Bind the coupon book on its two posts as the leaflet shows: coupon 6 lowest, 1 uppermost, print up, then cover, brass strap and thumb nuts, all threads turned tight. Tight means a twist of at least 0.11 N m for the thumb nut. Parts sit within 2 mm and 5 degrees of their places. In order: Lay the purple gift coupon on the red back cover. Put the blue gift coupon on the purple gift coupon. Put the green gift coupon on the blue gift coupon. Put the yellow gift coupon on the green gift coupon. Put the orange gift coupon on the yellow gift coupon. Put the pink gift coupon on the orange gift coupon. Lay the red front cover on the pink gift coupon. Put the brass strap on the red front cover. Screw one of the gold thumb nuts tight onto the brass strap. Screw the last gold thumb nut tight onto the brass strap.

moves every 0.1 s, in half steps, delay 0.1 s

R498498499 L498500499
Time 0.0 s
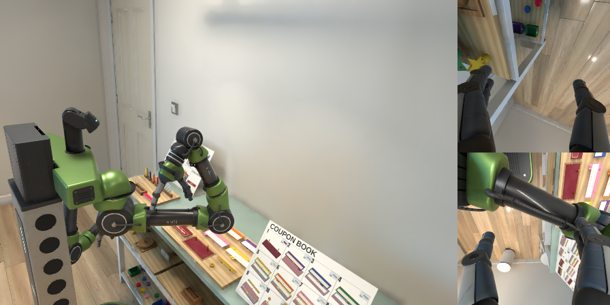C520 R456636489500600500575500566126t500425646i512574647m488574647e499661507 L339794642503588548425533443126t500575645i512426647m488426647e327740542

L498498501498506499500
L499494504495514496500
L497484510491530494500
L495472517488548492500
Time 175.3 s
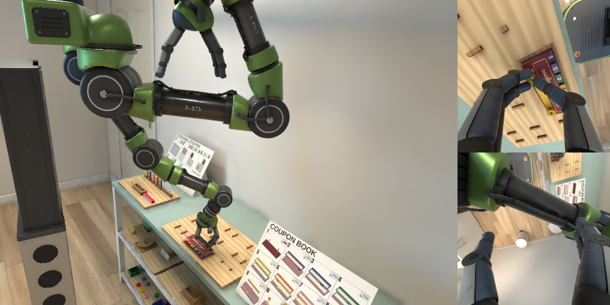C520 R477517430500600500587500550126t500425646i512574647m488574647e523541440 L488707527506600500400506498001t500507642i512489646m488489646e426610532

L496506507502644501500
L497506505502644501500
L497506505502644501500
L499506504502646501500
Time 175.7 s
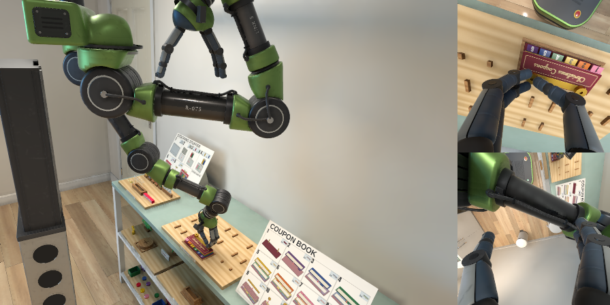C520 R477517430500600500587500550126t500425646i512574647m488574647e523541440 L489707527504600495431506573001t500507642i512489646m488489646e423612528

L499506504503646499500
L501506503501646498500
L501506503501646498500
L502506501501646498500
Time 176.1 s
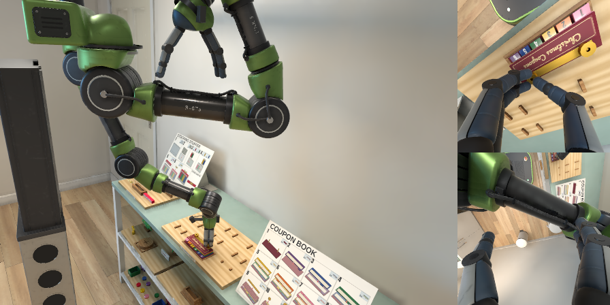C520 R477517430500600500587500550126t500425646i512574647m488574647e523541440 L489707528499600494508506600001t500507642i512489646m488489646e411618527

L502506501501644498500
L500506500501640498500
L498506499501634498500
L497506498499616497500
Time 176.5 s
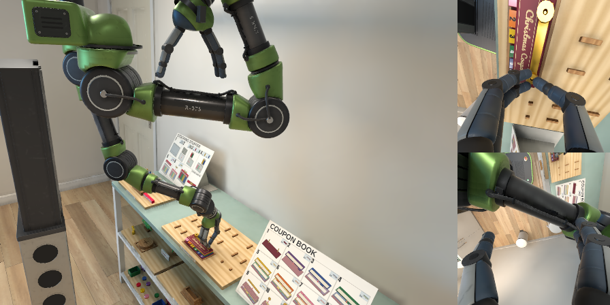C520 R477517430500600500587500550126t500425646i512574647m488574647e523541440 L490707527495600496578506562001t500507642i512489646m488489646e399622530

L496506499501594496500
L494508501501560496500
hold
hold
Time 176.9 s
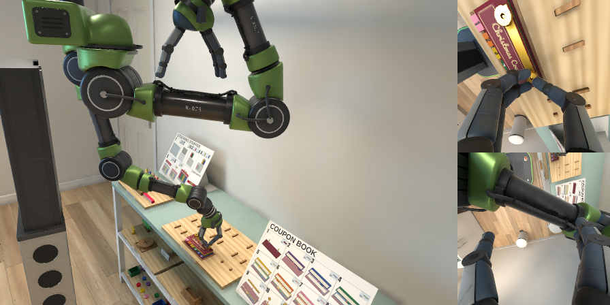C520 R477517430500600500587500550126t500425646i512574647m488574647e523541440 L490707526495600499598505518001t500507641i512487647m488491645e394623532

hold
hold
L494506506t500486493i500518492
L494502506t500489495i500515493m500511495
L492496505501502503500t500501500i500506497m500501498
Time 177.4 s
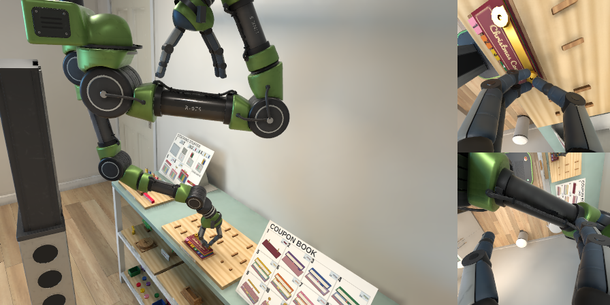C520 R478517430500600500587500550126t500425646i512574647m488574647e523541440 L490707526496600499599504516001t500507641i512487647m488491645e393624532

Lt500512504i500495500m500491501
L495494504500498500500t500515504i500492500m500488501
L498494503500472500500t500516504i500490501m500487502
L499496504500440500500t500508502i500495501m500493501
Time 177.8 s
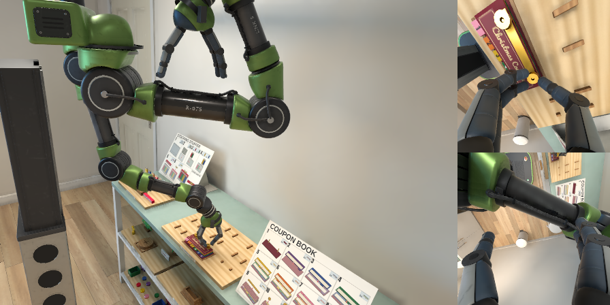C520 R478517431500600500587500550126t500425646i512574647m488574647e523541440 L490707527495600499598505517018t500518645i512482646m488483646e393624532

L499498504500406500500t500502500m500498500
L499498504500384500500
L498500503503368499500
L495500504503360499500
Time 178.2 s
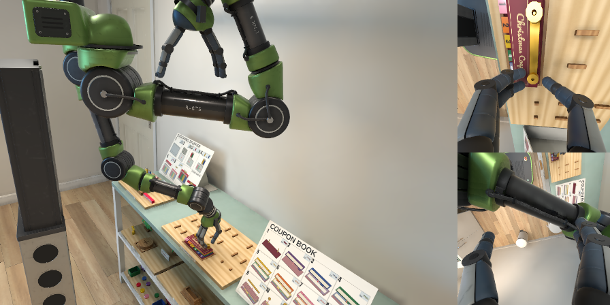C520 R478517430500600500587500550126t500425646i512574647m488574647e523541440 L489707527495600496576507565026t500522645i512479647m488479646e396623531

L493500503503356499500
L493500503503356499500
L493502500502356501500
L493502500502358501500
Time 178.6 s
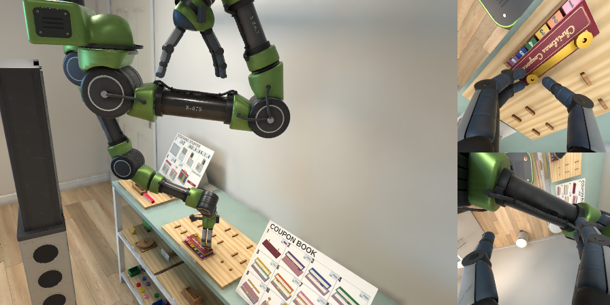C520 R478517430500600500587500550126t500425646i512574647m488574647e523541440 L489707528500600494504506600026t500522645i512479647m488479646e407619528

L494502498501368503500
L494500498501386503500
L494500498501422503500
L496498499
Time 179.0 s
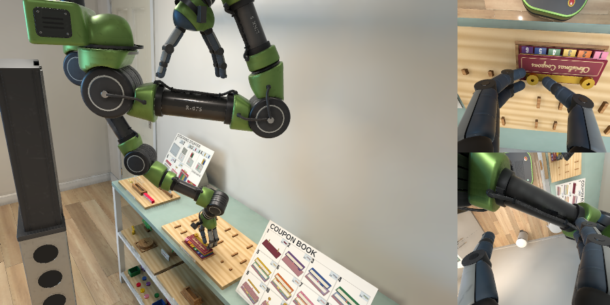C520 R478517430500600500587500550126t500425646i512574647m488574647e523541440 L489708527504600496441505581026t500522645i512479647m488479646e420614527

hold
hold
hold
hold
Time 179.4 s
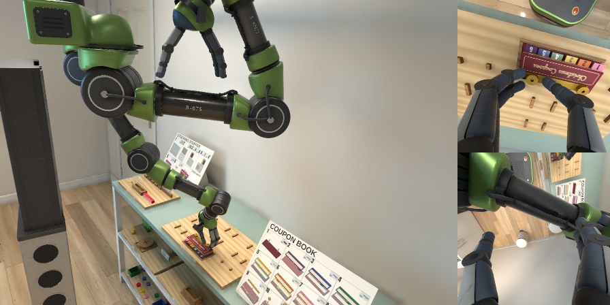C520 R477517430500600500587500550126t500425646i512574647m488574647e523541440 L489708527503600497428505569026t500522645i512479647m488479646e423612527

Lt500496500i500506499m500504500
hold
Lt500496500i500506500m500504500
Lt500496500i500504500m500504500
Lt500496500i500504500m500504500
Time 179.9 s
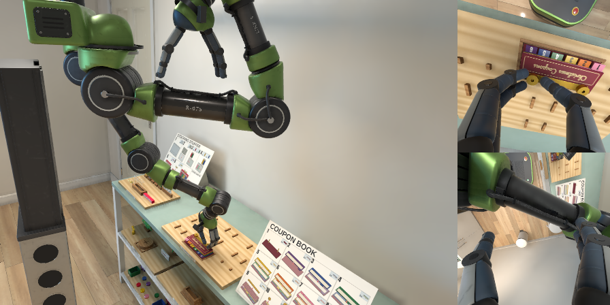C520 R478517430500600500587500550126t500425646i512574647m488574647e523541440 L489708527503600497428505569018t500519645i512484646m488482646e423612527

Lt500496500i500505500m500504500
Lt500496500i500501500m500505500
Lt500497499i500503499m500503499
Lt500487494i500511495m500510496
Lt500478488i500518491m500517492
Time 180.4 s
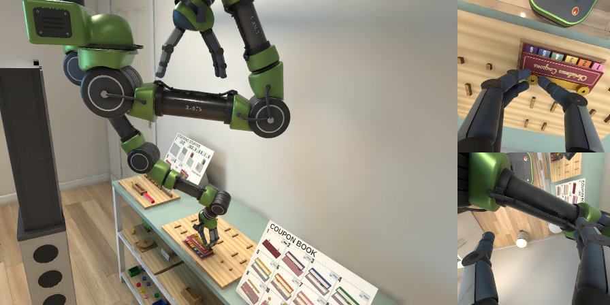C520 R478517430500600500587500550126t500425646i512574647m488574647e523541440 L489708527503600497428505569012t500515646i512487647m488486647e423612527

Lt500483492i500514494m500514494
Lt500487494i500510496
Li500510496m500511496
Lt500489495i500511495
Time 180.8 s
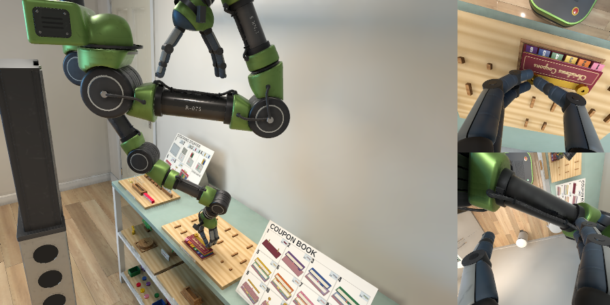C520 R477517430500600500587500550126t500425646i512574647m488574647e523541440 L489707527503600497428505569001t500508642i512491645m488489645e423612527

Lm500512495
L496504502500504500500t500488495i500512495
L496506502500510500500t500487494m500513494
L496506502500520500500t500486493i500513494m500514494
L498506503498532499500
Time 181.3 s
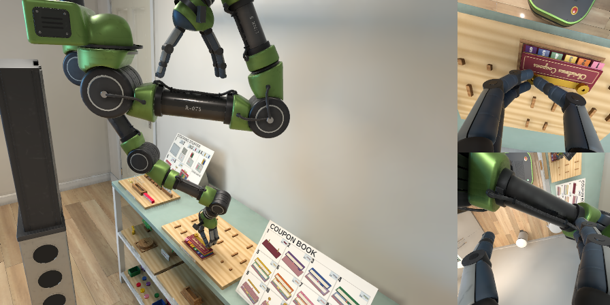C520 R477517430500600500587500550126t500425646i512574647m488574647e523541440 L489707527503600497430504571001t500508642i512491645m488489645e423612527

L498506503498548499500t500485492i500514493m500515493
L498506503500558500500
L498506503500564500500t500484491i500516492m500516492
L499506502500566500500
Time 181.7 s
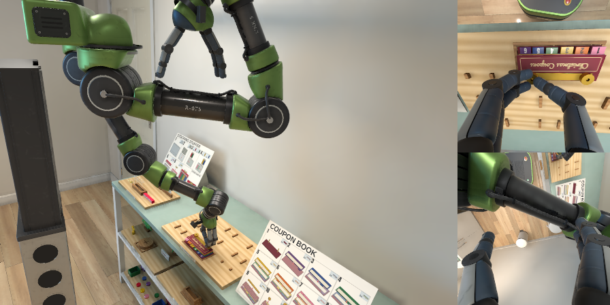C520 R477517430500600500587500550126t500425646i512574647m488574647e523541440 L489707527502600496450505587002t500508642i512489646m488489645e420614527

L497506501500566500500t500483491i500519491m500517492
L497506501500566500500
L496506499500568500500
L496506499498568499500
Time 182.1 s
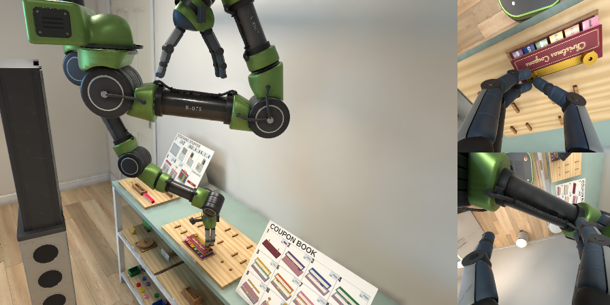C520 R478517430500600500587500550126t500425646i512574647m488574647e523541440 L489707528500600495485505599001t500507641i512488646m488491645e414616527

L496508499498568499500
L494506501501566498500
L494506501501566498500
L494506501500566500500
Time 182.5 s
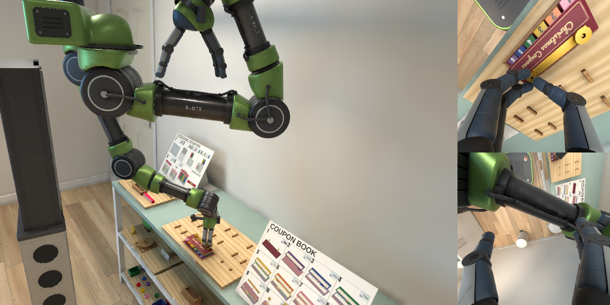C520 R478517430500600500587500550126t500425646i512574647m488574647e523541440 L490707527499600495522505597000t500507641i512487646m488493645e408619527

L494506501500566500500
L494508501500564500500
L494508501501558498500
L493508503501546498500
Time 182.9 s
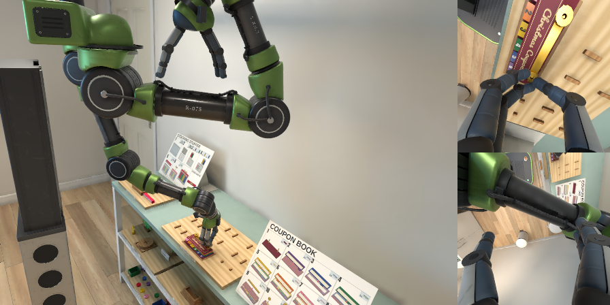C520 R478517430500600500587500550126t500425646i512574647m488574647e523541440 L490707527497600496556505583000t500507641i512486646m488497643e402621529

hold
L492506505500514500500
hold
hold
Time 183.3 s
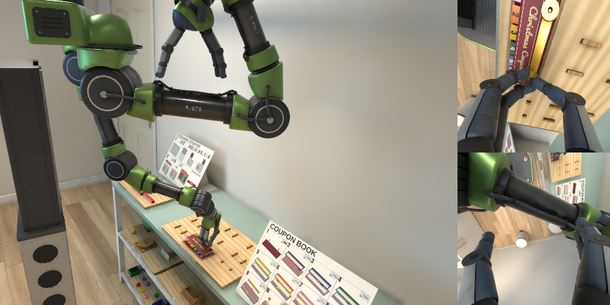C520 R478517430500600500587500550126t500425646i512574647m488574647e523541440 L490707527497600496568505573000t500506641i512486646m488498643e400622529

hold
L491502503m500508495
L491498503t500492496i500515494m500500498
L492496502t500511502i500497498m500484502
L492492502t500525504i500483500m500476503
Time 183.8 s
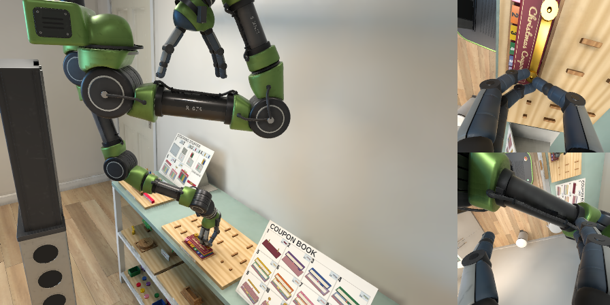C520 R478517430500600500587500550126t500425646i512574647m488574647e523541440 L490707527496600496568505573000t500506641i512486646m488497643e399622529

L492482502t500528505i500480501m500476505
L493466503t500519503i500483501m500473503
L492442505i500493500m500486501
L485424509t500502500i500498500m500494500
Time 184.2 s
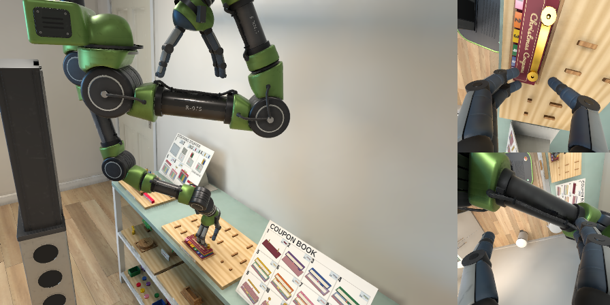C520 R477517431500600500587500550126t500425646i512574647m488574647e523541440 L489703527496600496568505573048t500533646i512468647m488469647e397623530

L466412523
L444412538
L429428547
L425450549
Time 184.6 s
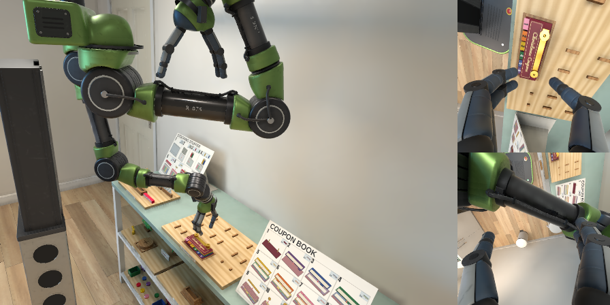C520 R478517430500600500587500550126t500425646i512574647m488574647e523541440 L484689531497600496568505573050t500534646i512467646m488467647e389624531

L436472544
L450486532
L471494519
hold
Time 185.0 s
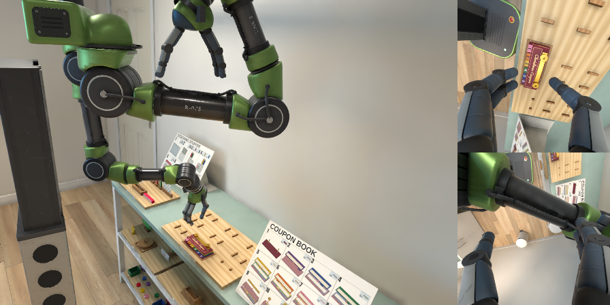C520 R477517430500600500587500550126t500425646i512574647m488574647e523541440 L474684538497600496568505573050t500534646i512467646m488467647e378625533

hold
hold
hold
hold
hold
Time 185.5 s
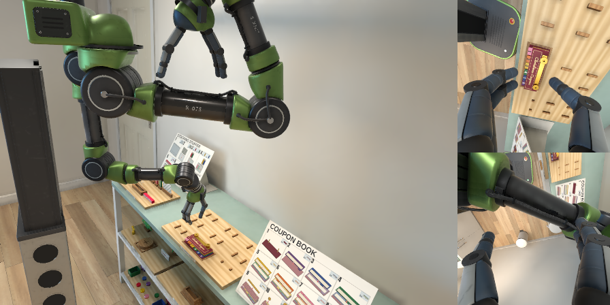C520 R478517430500600500587500550126t500425646i512574647m488574647e523541440 L473684539496600496568505573050t500534646i512467646m488467647e376626533

hold
hold
hold
hold
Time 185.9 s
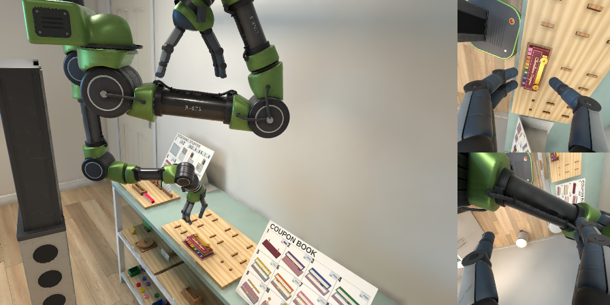C520 R477517430500600500587500550126t500425646i512574647m488574647e523541440 L473684539496600496568505573050t500534646i512467646m488467647e376626533

hold
hold
hold
hold
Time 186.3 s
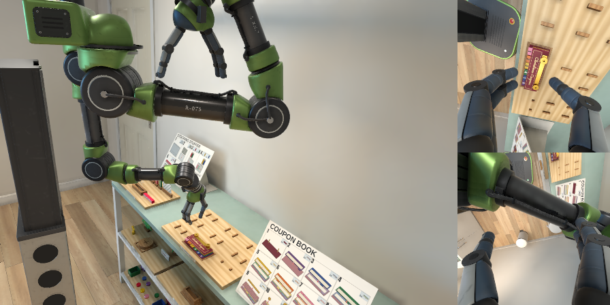C520 R478517430500600500587500550126t500425646i512574647m488574647e523541440 L473684539496600497568505573050t500534646i512467646m488467647e376626533

done
